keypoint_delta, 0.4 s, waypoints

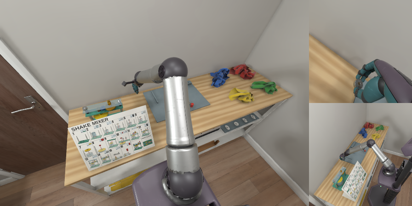R -138 674 709, 0 100 0, -38 0 93, 20, tips 15 30 124, 24 64 125, 6 65 125, -11 43 56, -22 41 51. Base. Camera 832, 0 75 66, 100 0 0

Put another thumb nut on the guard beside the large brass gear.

R428426394500500515500501481t501513496i499493498m500494498r500500500l500500500 B500500500
